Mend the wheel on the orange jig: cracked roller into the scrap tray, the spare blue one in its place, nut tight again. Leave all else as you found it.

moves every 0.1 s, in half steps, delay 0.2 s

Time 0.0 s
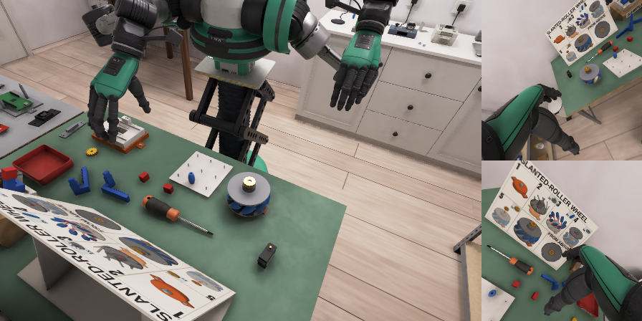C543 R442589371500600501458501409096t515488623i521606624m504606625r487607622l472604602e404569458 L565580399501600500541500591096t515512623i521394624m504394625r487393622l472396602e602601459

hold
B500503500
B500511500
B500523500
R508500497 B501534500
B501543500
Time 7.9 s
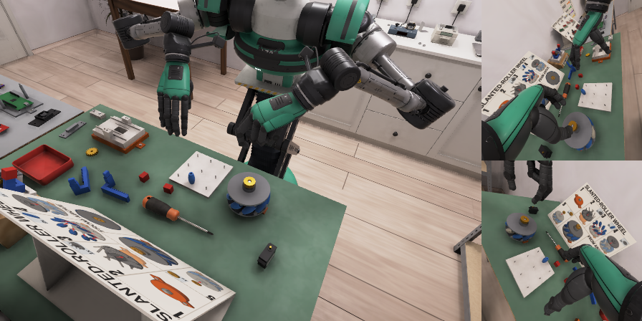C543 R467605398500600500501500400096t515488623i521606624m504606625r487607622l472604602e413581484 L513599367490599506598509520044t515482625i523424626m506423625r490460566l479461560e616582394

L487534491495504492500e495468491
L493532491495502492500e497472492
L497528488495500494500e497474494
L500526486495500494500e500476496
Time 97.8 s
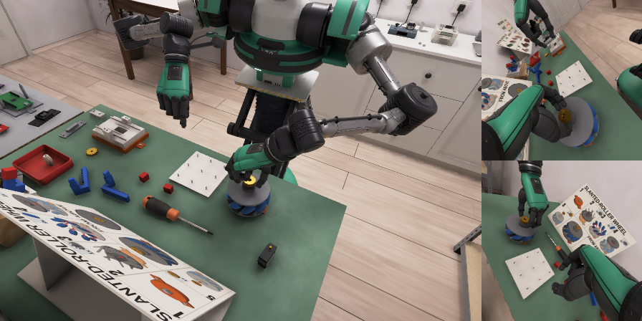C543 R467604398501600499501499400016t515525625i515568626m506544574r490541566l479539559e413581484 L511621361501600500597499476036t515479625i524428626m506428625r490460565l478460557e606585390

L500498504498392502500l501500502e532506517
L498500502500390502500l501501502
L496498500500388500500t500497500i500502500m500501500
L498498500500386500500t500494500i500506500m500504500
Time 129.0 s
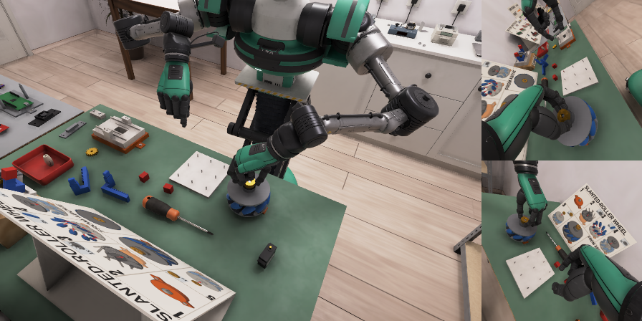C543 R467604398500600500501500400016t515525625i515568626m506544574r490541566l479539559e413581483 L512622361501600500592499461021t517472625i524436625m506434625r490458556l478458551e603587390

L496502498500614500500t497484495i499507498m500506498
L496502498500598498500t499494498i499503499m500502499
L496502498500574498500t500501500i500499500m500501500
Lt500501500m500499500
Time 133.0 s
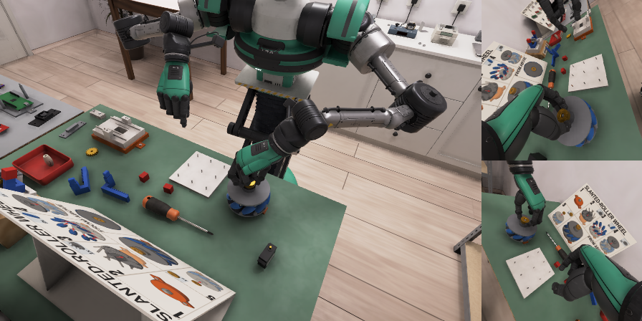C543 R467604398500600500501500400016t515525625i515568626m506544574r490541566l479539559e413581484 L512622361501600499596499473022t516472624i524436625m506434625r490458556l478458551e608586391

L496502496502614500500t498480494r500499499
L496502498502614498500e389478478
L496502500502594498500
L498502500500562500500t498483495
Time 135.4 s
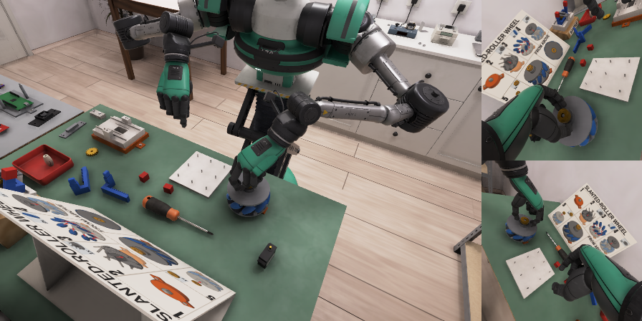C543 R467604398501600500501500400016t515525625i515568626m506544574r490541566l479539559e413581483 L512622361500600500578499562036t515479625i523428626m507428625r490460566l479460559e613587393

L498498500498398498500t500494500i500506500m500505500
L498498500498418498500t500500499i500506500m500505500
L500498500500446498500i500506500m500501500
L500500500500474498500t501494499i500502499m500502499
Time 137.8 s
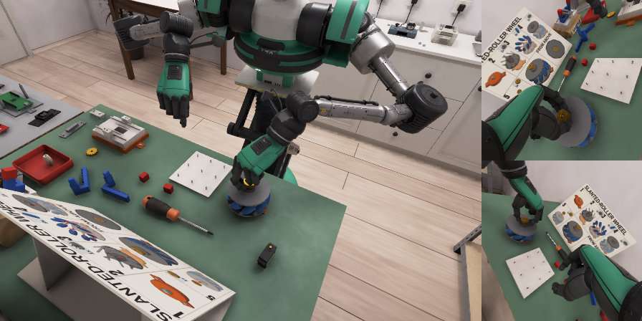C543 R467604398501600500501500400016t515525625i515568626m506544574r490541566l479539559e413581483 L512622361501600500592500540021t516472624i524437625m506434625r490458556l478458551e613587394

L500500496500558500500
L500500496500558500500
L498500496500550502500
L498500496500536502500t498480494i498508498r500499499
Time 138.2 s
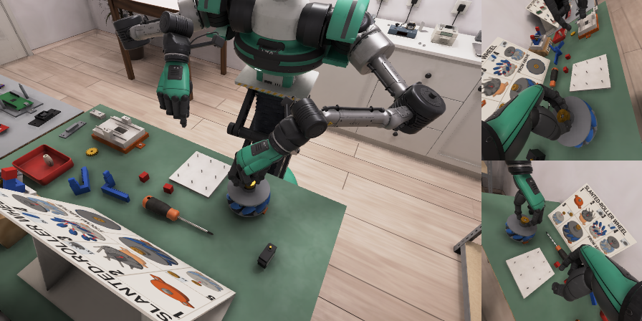C543 R467604398500600500501500400016t515525625i515568626m506544574r490541566l479539559e413581483 L512622361501600500600499499021t516472624i524437625m506435625r490458556l478458551e610587392

L498500496500524502500
L498500496500520500500
L498500496498520500500
L498502496500520500500
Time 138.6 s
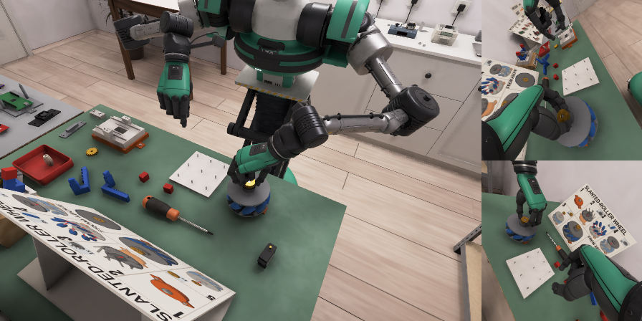C543 R467604398500600500501500400016t515525625i515568626m506544574r490541566l479539559e413581483 L512622361500600500598500478021t516472624i524437625m506434625r490457556l478458551e607588391

L498502498500520500500e485494494
L498502498500520500500
L498502498500520500500t497480494m501509497
L498502498500520500500
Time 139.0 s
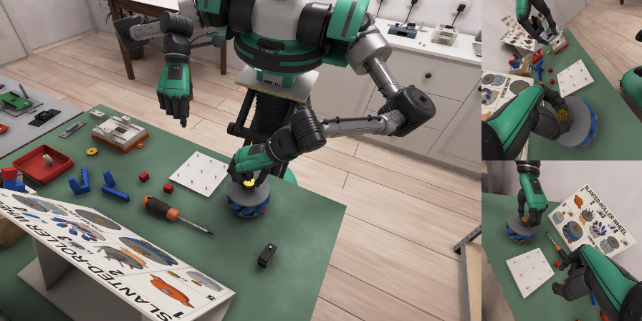C543 R467604398500600500501500400016t515525625i515568626m506544574r490541566l479539559e413581483 L512622361500600500593500463021t516472624i524437625m506434625r490457556l478458551e604587390

L498502496500520500500
L498502498500520500500
L498502498500530500500
L498504498500544500500
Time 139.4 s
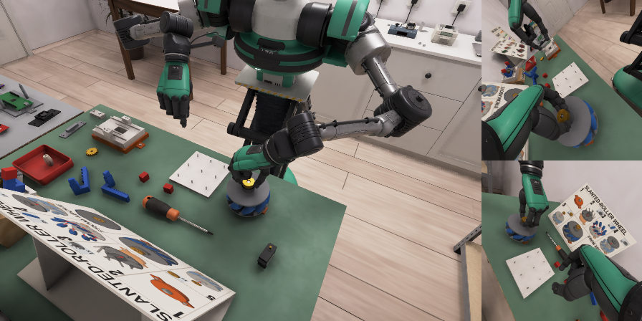C543 R467604398500600500501500400016t515525625i515568626m506544574r490541566l479539559e413581483 L512622361500600500588500452022t515472624i524437625m507434625r490457556l478458551e601587389

L498502498500546500500
L498502498500534500500
L498502498500524498500
L498502498500522498500
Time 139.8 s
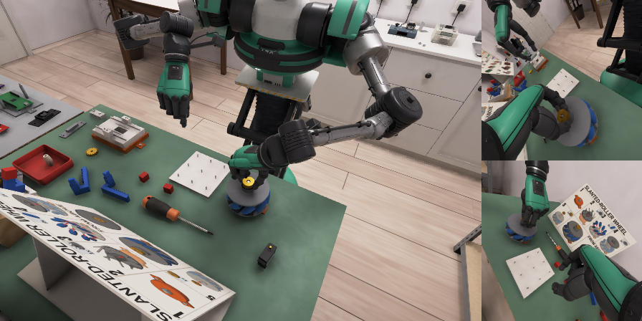C543 R467604398500600500501500400016t515525625i515568626m506544574r490541566l479539559e413581483 L512622361500600500572500430022t515472624i524437625m507434625r490457556l478458551e594587387

L496502498500522500500
L500500500500496500500
L500500500
hold
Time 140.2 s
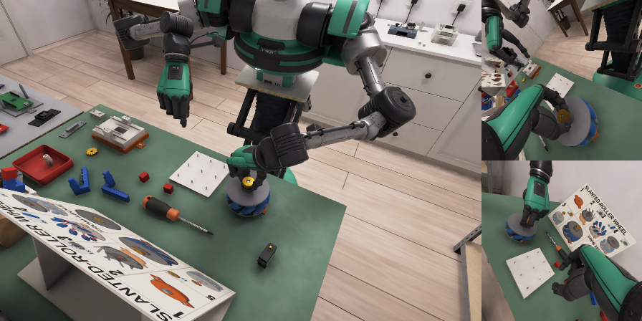C543 R467604398501600500501500400016t515525625i515568626m506544574r490541566l479539559e413581483 L512622361500600500565500424022t515472624i524437625m507434625r490457556l478458551e591586387

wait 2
Lt500486496i499506498m499508497
Lt500496499i500502499m500502499
Lt500501500i500499500m500499500
Lt500501500i500499500m500499500
Lt499501500i500498500m500498500
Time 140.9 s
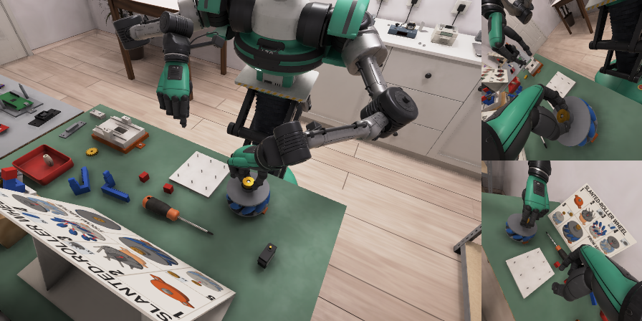C543 R467604398501600500501500400016t515525625i515568626m506544574r490541566l479539559e413581483 L512622361500600500568500426024t514473624i524436625m507432625r490457556l478458551e592587387

Lt499502500i500498500m500498500
Lt500506500i499493500m500494500r500501502l500501501
Lt500510500i499487500m500491500r500502504l500502504
Lt501508500i500489500m500494500r500503504l501503504
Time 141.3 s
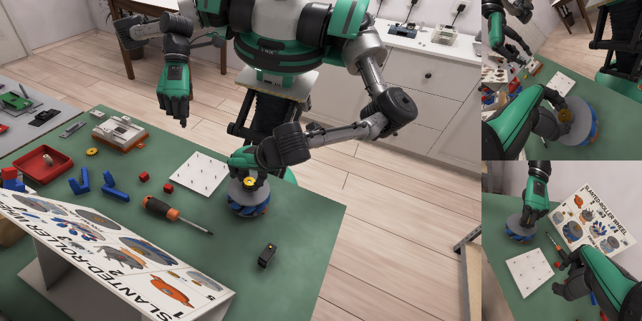C543 R467604398501600500501500400016t515525625i515568626m506544574r490541566l479539559e413581483 L512622361500600500568500426031t514476624i524432625m507429626r490457556l478458551e592587387

Lt501504500i500495500r500501505l501501505
hold
Li500501500r500500502l500500503
L500494500r500500502
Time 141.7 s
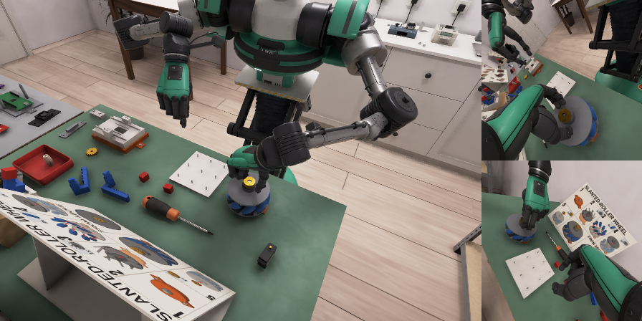C543 R467604398501600500501500400016t515525625i515568626m506544574r490541566l479539559e413581483 L512622361500600500568500426046t515484624i524422625m507423626r490460562l478461557e592586387

L500474500r500500502l500500502
L504450500500498500500r500500502
L514438500500492500500r500500502l501500501
L532440500500484500500
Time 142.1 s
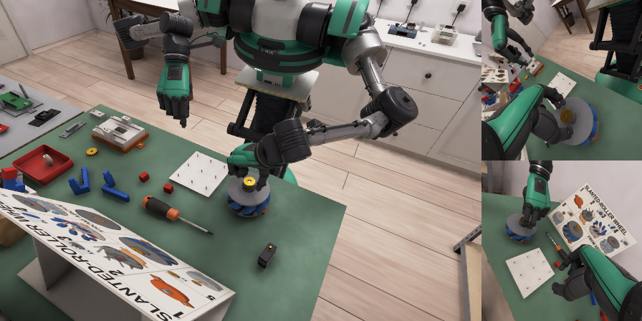C543 R467604398501600500501500400016t515525625i515568626m506544574r490541566l479539559e413581483 L512617361500600500568500427046t515484624i524423625m507423626r490460565l478461559e592585386

L552452500500474500500
L566464499502468500500
L572472500502464502500e589486524
L574472500500464502500
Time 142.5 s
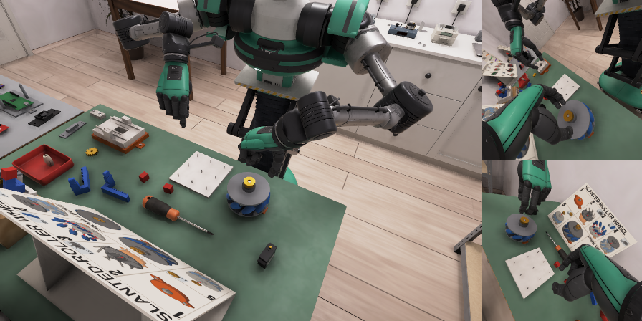C543 R467604398501600500501500400016t515525625i515568626m506544574r490541566l479539559e413581483 L521607361500600499579499439046t515484624i524423625m507423626r490460566l479461560e603582388

L574472500500464500500
L568472498502466500500
L556478500502470500500
L542484499502478500500
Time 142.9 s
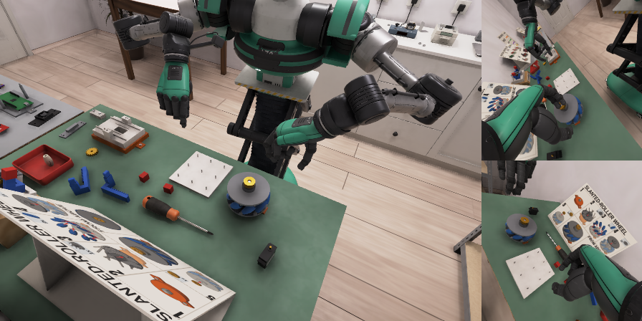C543 R467604398501600500501500400016t515525625i515568626m506544574r490541566l479539559e413581483 L536601361500600499592500461046t515484624i524423625m507423626r490460566l479461560e620578395

L522492500
L508496499
L500500500500500500500
hold
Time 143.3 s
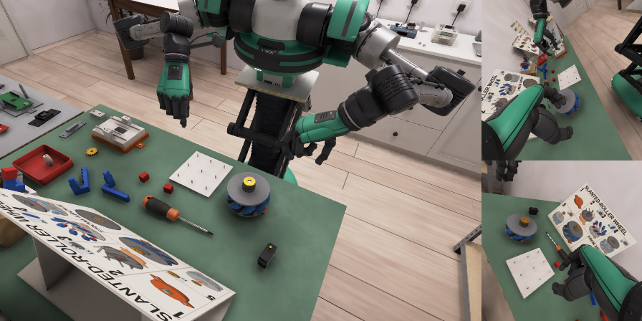C543 R467604398501600500501500400016t515525625i515568626m506544574r490541566l479539559e413581483 L542599361500600500595500470046t515484624i524423625m507423626r490460566l479461560e626577398

hold
L480506500500492500500t500499500m499501500
L458516501500482500500t500494499i500503500m499503499
L436528501500472500500t500499500i500502500m500501500
L426532502500466500500i500501500
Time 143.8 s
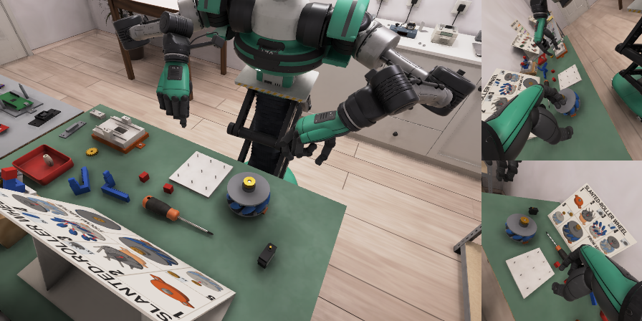C543 R467604398500600500501500400016t515525625i515568626m506544574r490541566l479539559e413581483 L539600361500600500597500474045t515483624i524423625m506423626r490460566l479461560e625578398

L420534503498462500500
L420534503498462500500t500499500m500501500
L424536503498464500500t500499500i500501500e462512482
L430538502498468500500e464512484
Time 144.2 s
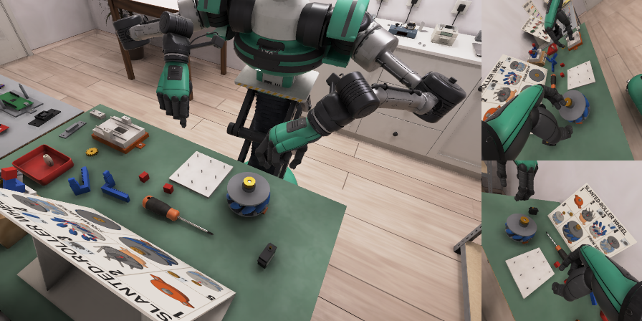C543 R467604398501600500501500400016t515525625i515568626m506544574r490541566l479539559e413581483 L524607361500600500600500498043t515482624i524424625m507424626r490460566l479461560e618581394

L452544501498478502500e475514493
L474550503498488502500
L494546501
L500538502
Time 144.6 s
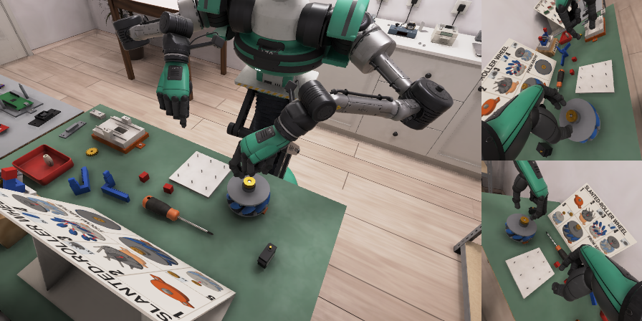C543 R467604398501600500501500400016t515525625i515568626m506544574r490541566l479539559e413581483 L512615361500600500599499517041t515481624i524425625m506425625r490460566l479461560e612584392

L502520500500500500500
L500508500
hold
Lt500497500i500502500m500503500
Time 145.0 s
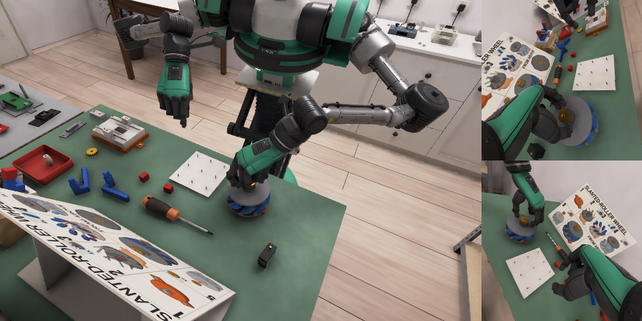C543 R467604398501600500501500400016t515525625i515568626m506544574r490541566l479539559e413581483 L512622361500600500598500518041t515481624i524425625m506425625r490460566l479461560e613586393

Lt500495500i500505500m500505500
Lm500505500
Lt500496500i500505500m500505500
Lt500496500i500505500m500505500
